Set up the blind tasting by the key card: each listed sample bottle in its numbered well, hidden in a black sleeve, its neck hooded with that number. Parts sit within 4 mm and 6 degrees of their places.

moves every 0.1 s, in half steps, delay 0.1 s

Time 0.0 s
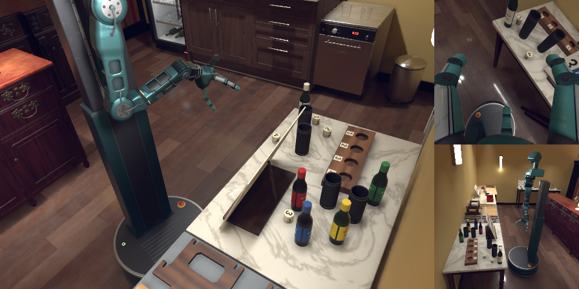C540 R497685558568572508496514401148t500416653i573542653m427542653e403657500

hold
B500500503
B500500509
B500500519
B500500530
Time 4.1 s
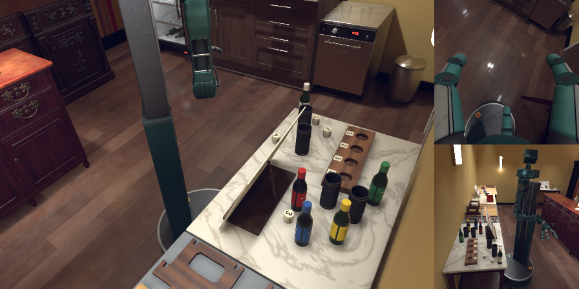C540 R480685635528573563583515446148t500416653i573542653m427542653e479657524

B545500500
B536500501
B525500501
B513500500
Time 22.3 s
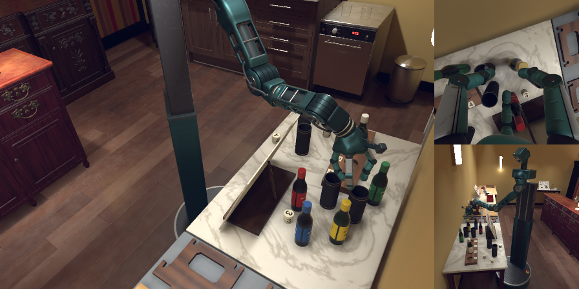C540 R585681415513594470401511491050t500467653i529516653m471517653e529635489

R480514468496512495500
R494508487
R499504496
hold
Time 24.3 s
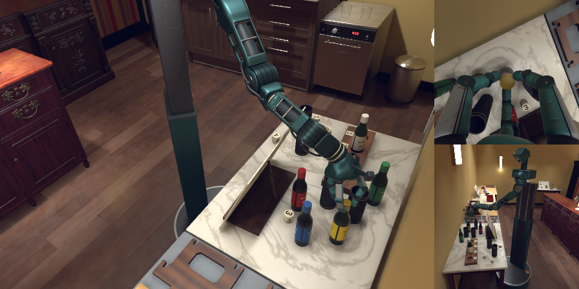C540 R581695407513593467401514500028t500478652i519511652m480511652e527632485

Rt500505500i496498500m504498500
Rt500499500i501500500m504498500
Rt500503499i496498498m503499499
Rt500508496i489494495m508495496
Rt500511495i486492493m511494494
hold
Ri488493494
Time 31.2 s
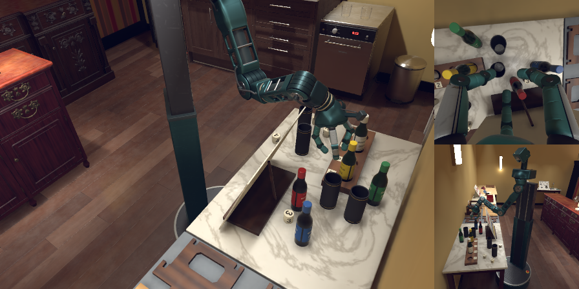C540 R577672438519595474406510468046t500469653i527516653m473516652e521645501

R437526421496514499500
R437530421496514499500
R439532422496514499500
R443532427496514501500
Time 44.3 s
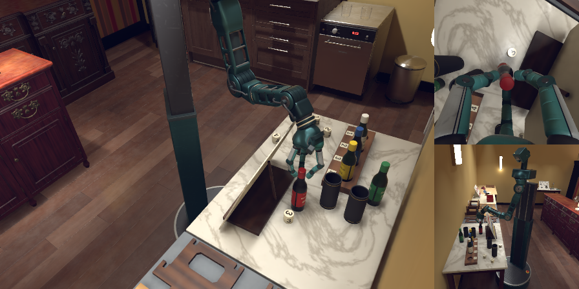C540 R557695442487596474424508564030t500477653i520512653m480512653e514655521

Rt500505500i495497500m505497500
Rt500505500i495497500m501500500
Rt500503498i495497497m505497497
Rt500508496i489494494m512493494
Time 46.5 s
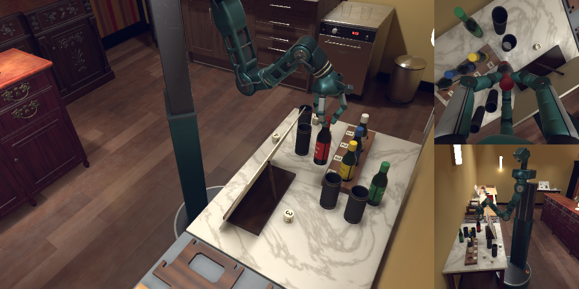C540 R581664471505596472400507507020t500482652i515509652m484509652e522653521

R556470577502462499500
R553470580502462499500
R550470583502462499500
R550468583502464499500
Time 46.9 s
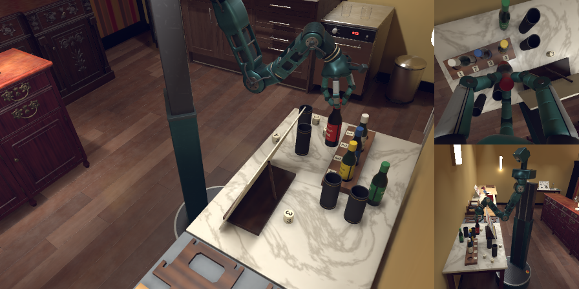C540 R593658487512596475402507479020t500482652i515509652m484509652e529651522

R550470583502464499500
R554472582500462500500
R560476580500462500500
R565482577502462501500
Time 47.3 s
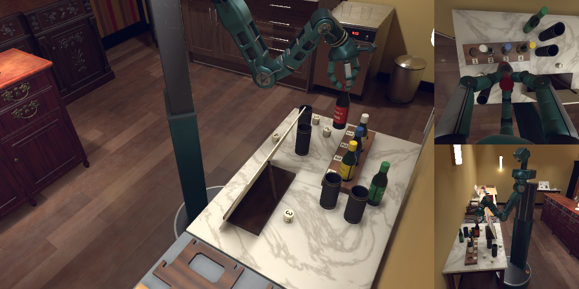C540 R605652505518596479412507454020t500482652i515509652m484509652e537648525

R575492569502462501500
R582502563502462499500
R587518553502464499500
R587536541502464499500m516489491
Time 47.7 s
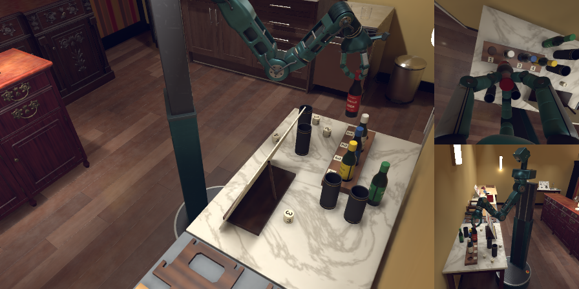C540 R621652519522596486427506432020t500482652i515509652m484509652e548643527

R579558528501464498500m516489491
R568574517501464498500m516489491
R548586508501466498500m516489491
R532586503501468498500m516489491
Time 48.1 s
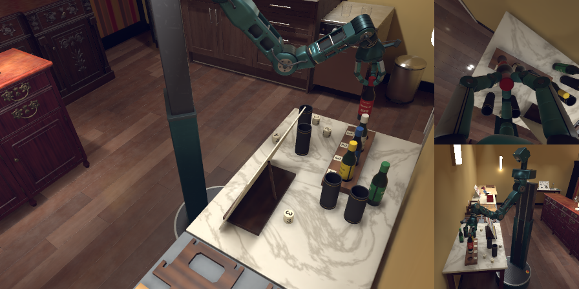C540 R637665525524597492447506415020t500482652i515509652m484509652e554638528

R516578499499474498500m516489491
R508562498499480498500m516489491
R501538498499488498500m516489491
R499518498500494500500m516489491
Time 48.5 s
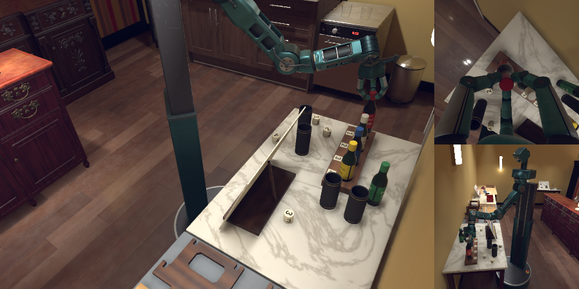C540 R640680525526597497463506407020t500482652i515509652m484509652e556636527

Rm516489491
Rm516489491
Rm515489491
Rm515489491
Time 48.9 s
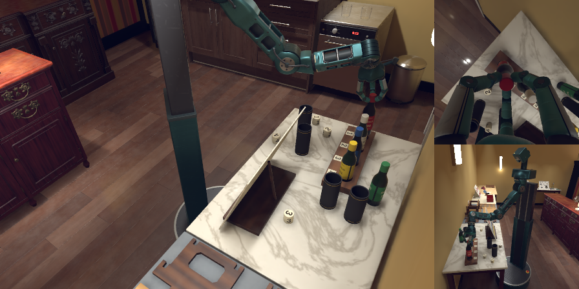C540 R641681525526597497464506407020t500482652i515509652m484509652e556636527

R498500501m515489491
R500508500503500503500i485492492m515489491
R500516500504500505500m515489491
R499520498502500506500m515489491
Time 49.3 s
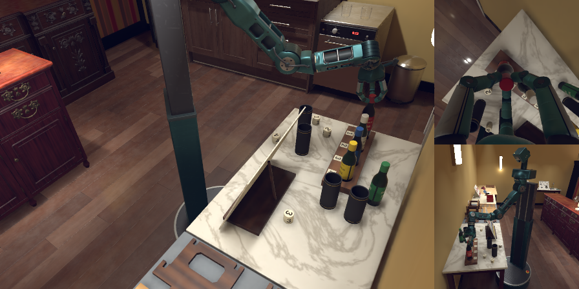C540 R640683525524597498464507407020t500482652i515509652m484509652e556636526

R499520498m515489491
R500522500501500502500m515488491
R498524501m515488491
R498524501m515488491
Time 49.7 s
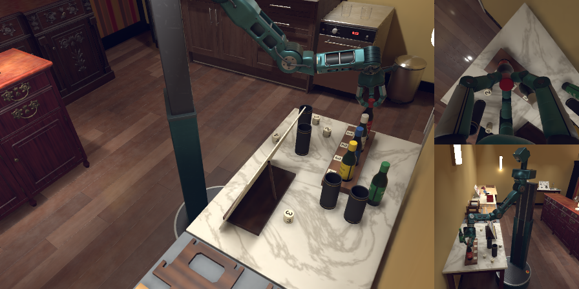C540 R640688525522598499464507407020t500482652i515509652m484509652e558635526

R498522501m515488491
R500512500m515488491
R500502500m515488491
Rm515488491
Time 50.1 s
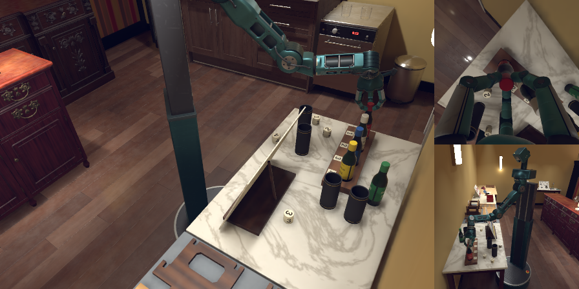C540 R641692525522598499464507407020t500482652i515509652m484509652e558635526

Rm515488491
Rt500510495i489494494m512491493
Rt500503499i496498498m504497498
Rt500499500i501500500m499500500
R500498500t500499500m499501500
R500494500
R500486500i500500499
R498474501t500498500i502501500m499501500
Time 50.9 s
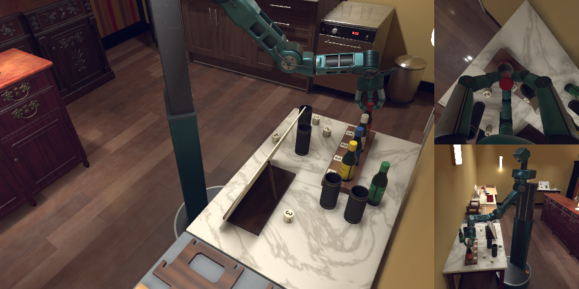C540 R640691525522598499464507407024t500479653i517510653m482510653e558635526

R492460502500496500500t500491500i509505500m493504500
R483452507500494500500t500496499i504502500m497502499
R463452515498490501500t500494500i506504500m494503500
R440458524498488501500t500498500i502501500m498501500
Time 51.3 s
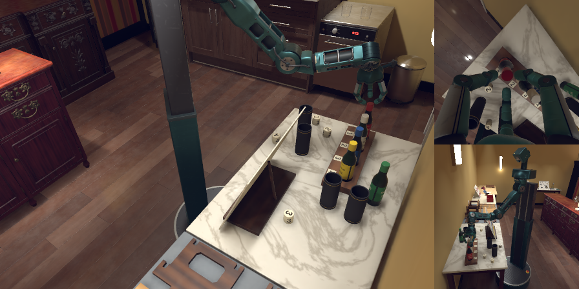C540 R638682526522598499467507406035t500474652i522513652m478513652e557636526

R422470532499486498500t500493500i507504500m493504500
R411480537499486498500t500497500i503502500m497502500
R403494539499488498500t500493500i507504500m493504500
R403506538499490496500t500497500i503501500m498501500
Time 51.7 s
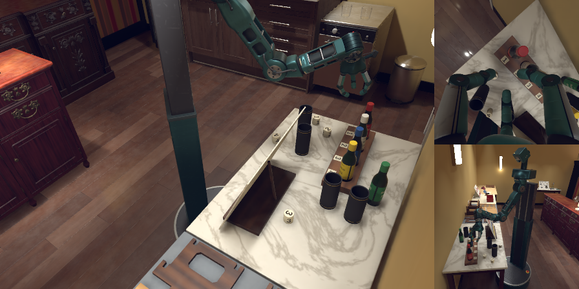C540 R622676533524597500476506403046t500468652i527515652m473516652e546644529

R405526539499492496500t500492500i507504500m494504500
R410540540501492496500t500497500i502501500m498501500
R415552538501494496500t500493500i506504500m493504500
R419556535501494496500t500498500i502501500m497502500
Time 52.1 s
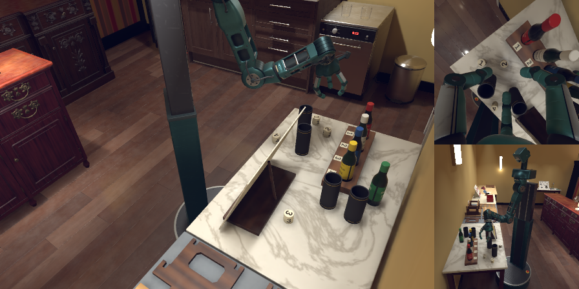C540 R602682541528596501482507402058t500462652i532518652m468518653e527654535

R424558531501496496500t500493500i507504500m493504500
R431556529503496495500t500492500i508504500m492504500
R446552522503498495500t500493500
R463544515
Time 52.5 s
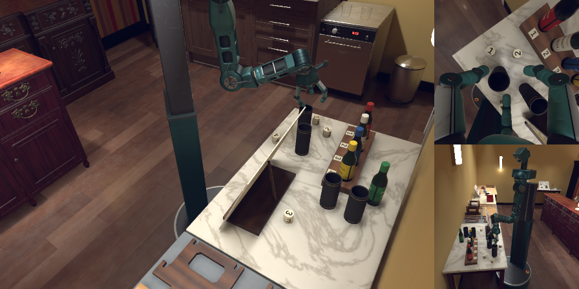C540 R587694548531595503486508401074t500454652i539523653m461523653e506658540

R479532508501500498500
R493518504
R500506500
hold
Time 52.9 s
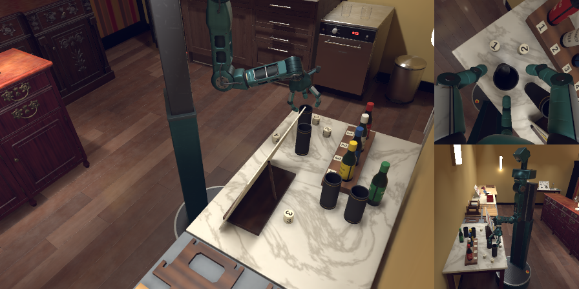C540 R583700549533594504486509401080t500452652i541524652m458524653e498658541

hold
R500500500
R500502500
R500512500
R502524499t500503500i498499500m502499500
R502534499t500502500
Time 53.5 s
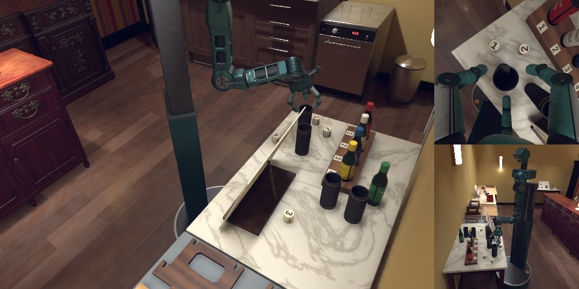C540 R583700549533594504486509401080t500452652i542524652m458524653e498658541

R500536500t500505499i493496499m507496499
R499532498t500503500i497498500m503498500
R499524498t500504500i496498500m504498500
R500514500t500501500i501500500m499500500
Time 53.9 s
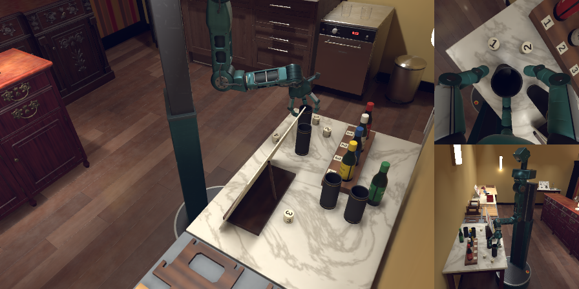C540 R584708549533594504486509401070t500456652i537521652m463521652e497658541

hold
Rt500499500
Rt500502500i498499500m503499500
Rt500504500i496498500m504498500
hold
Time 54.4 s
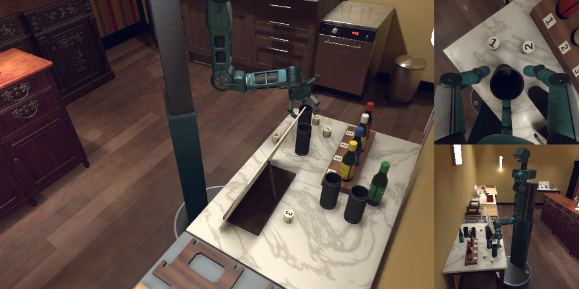C540 R584709549533594504486509401070t500457652i537522652m463522652e497658541

Rt500504500i496498500m504498500
Rt500504500i496498500m504498500
Rt500504500i496498500m504498500
Rt500504500i496498500m504498500
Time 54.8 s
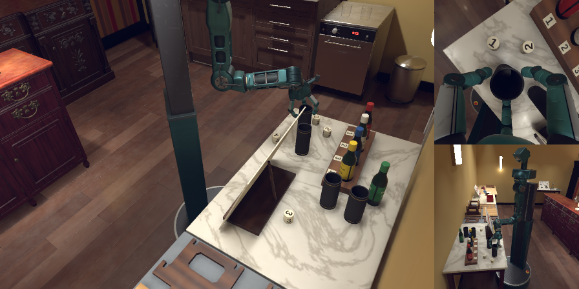C540 R584709549533594504486509401059t500463652i533519652m467519652e497658541

Rt500499500i499500500m499500500
Rt500502500i496498499m504498499
Rt500506499i492495498m509495498
Rt500509498i489493497m512493497
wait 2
R500486500i490494497
